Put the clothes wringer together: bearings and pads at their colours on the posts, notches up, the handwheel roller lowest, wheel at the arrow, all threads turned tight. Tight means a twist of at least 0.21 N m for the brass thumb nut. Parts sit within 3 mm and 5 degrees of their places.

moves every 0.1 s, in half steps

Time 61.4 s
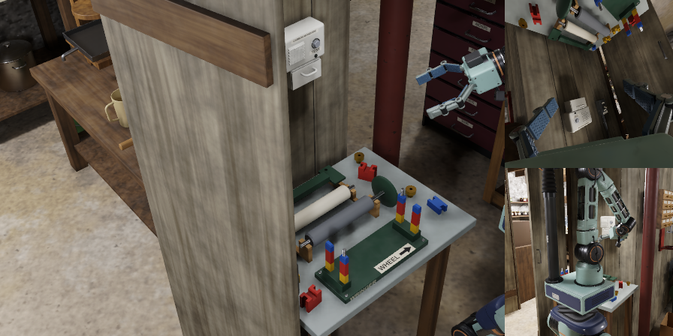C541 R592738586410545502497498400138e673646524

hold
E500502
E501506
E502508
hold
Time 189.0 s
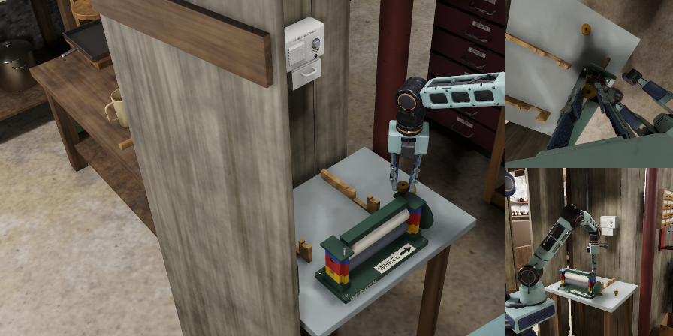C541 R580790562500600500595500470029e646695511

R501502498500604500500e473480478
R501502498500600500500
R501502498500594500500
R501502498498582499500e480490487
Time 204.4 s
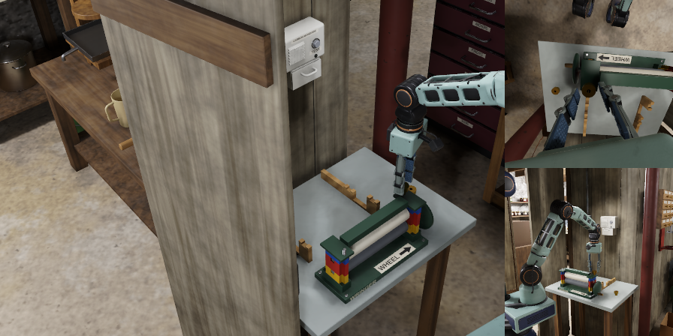C541 R580787563500600500446499416046e633687500

R502446508500464500500e512496495
R506452517500440500504e518502508
R517476539500426500500e519514527
R525502558500426500500e520528546
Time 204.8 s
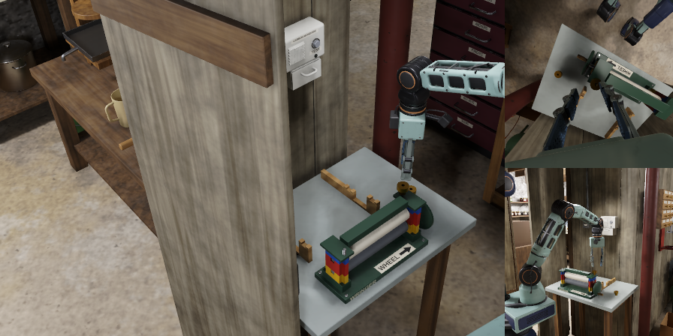C541 R582779567500600500482500402050e636688502

R529516567500426500500e523536554
R529516567500426500504e522538556
R529518567501426498500e520542555
R527522563501426498500e520542550
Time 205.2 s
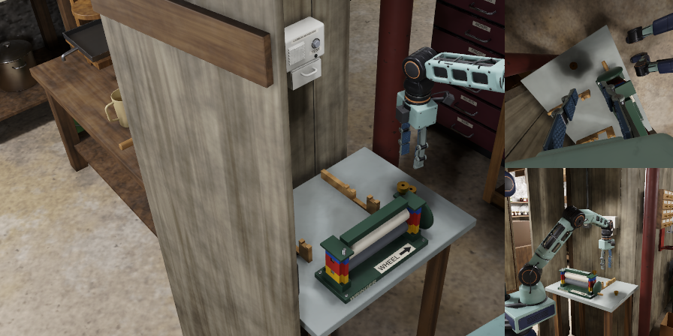C541 R589783583500600499544499410054e641696514

R523526557500426500500e519542545
R522530551502426501503e518542542
R518538542502426501500
R515544534500426500500
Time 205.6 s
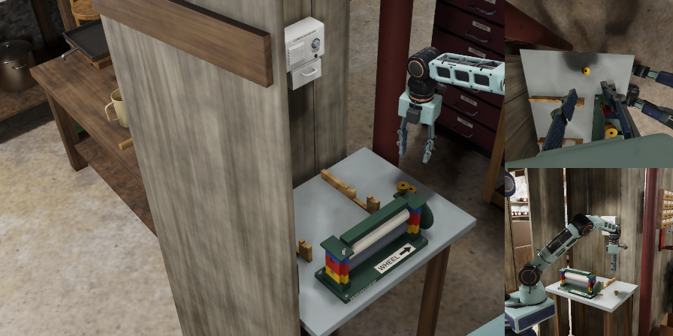C541 R594790594500600499585500448057e645706524

R510550526500426500500
R508556523502424501503e518540529
R506562515502426501500e522540526
R503568506503426499500e519538524
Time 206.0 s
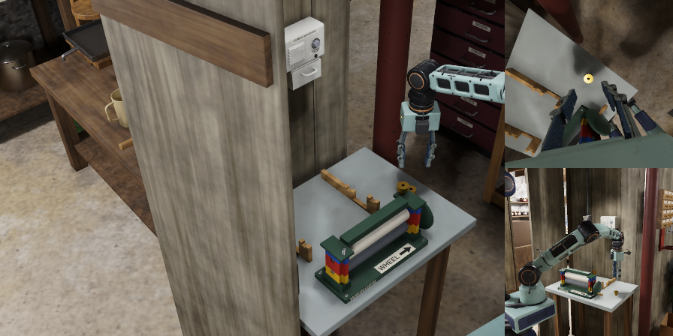C541 R595803598500600499600500503060e648715530

R501572503503426499500
R500568500500432500500
R500556500500444500500
R500538500500460500500
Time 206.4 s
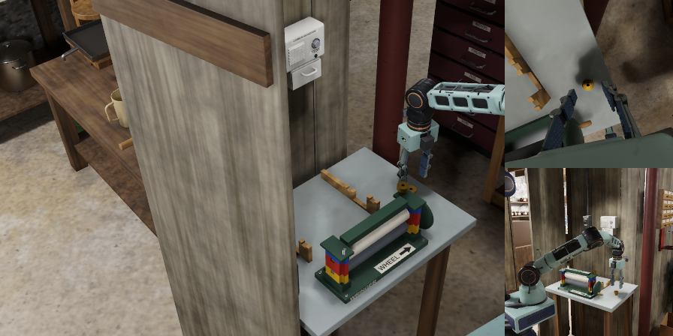C541 R596817598500600500588500548060e651723535

R498518499500480500500
hold
R500500500
hold
R500502500500500500490
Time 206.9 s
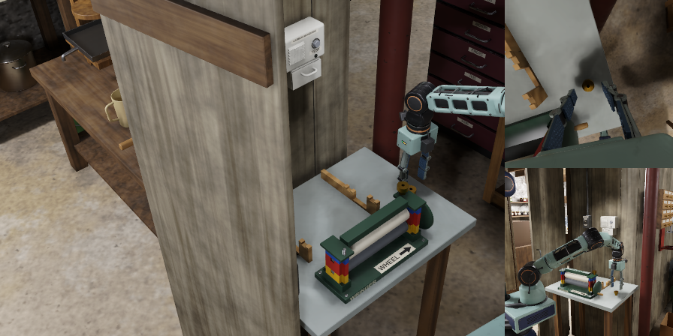C541 R595819598500600500585500552060e651724535

R498520499
R497538498500500500487e504520509
R497546498
R498542499500500500460
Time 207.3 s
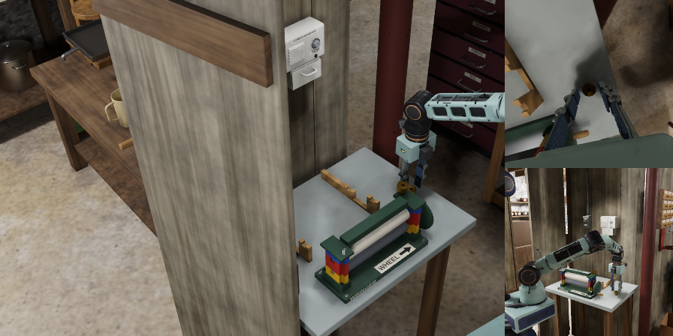C541 R595826598500600499585500552044e651728537

R498524499502500501460
R500508500502500501460
R500500500500500500500
R500496500
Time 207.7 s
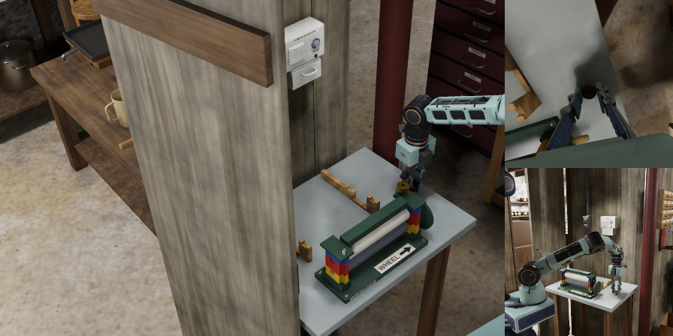C541 R595829598500600500585500552031e651729538

R500476500500498500500
R500450500500492500500
R500420500500478500500e508474486
R502400501500464500500e508470482
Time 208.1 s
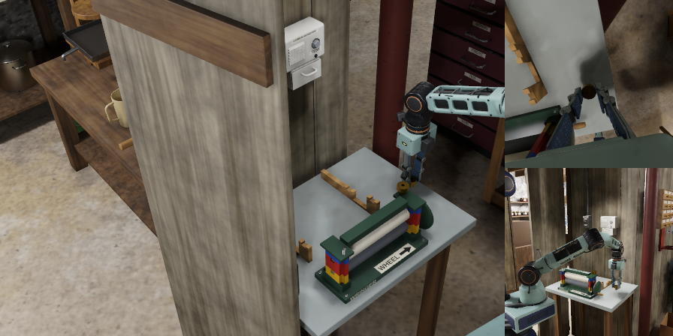C541 R595815598500600500578500562030e652725536

R502392501500460500500e504468481
R498388499500458500500e498468483
R495392493498454499500e494470483
R487396482498450499500e489470482
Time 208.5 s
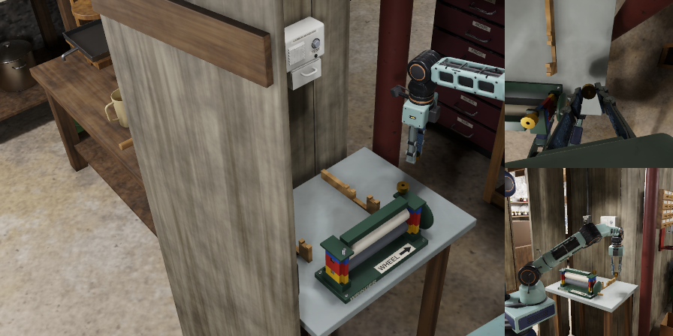C541 R594791597499600500553501585030e652718531

R473408462501446498500e491468479
R460422444501444498500e494468478
R450448426500444500500
R442472415498448499500
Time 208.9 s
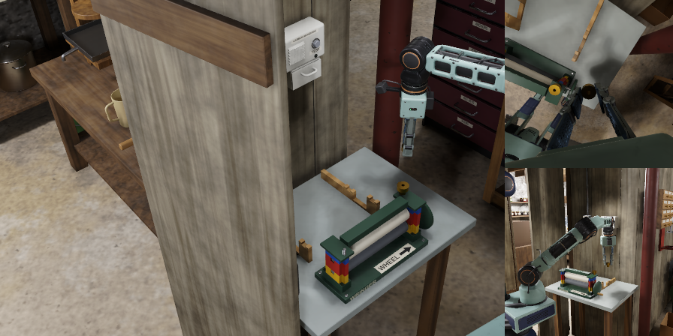C541 R585777583500600501513499599030e651710526

R439490409498452499500
R434500408497456501500e493490492
R436504409499458502500e490494497
R438504410499460502500e485494498
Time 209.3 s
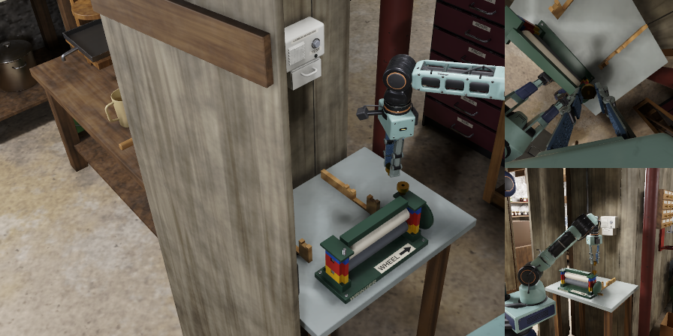C541 R571776563500600501480499598030e649706524

R437504408497458501500e478494499
R437504408497458501500e469498501
R436504409500458500500e467500502
R438504410500458500500
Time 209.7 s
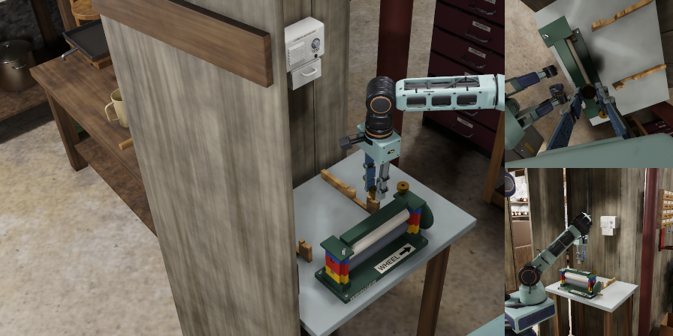C541 R557777543500600501449500586030e643705523

R437504408499458502500
R438504410499458502500
R438504410497458501500e444508506
R436504409498458499500e439512507
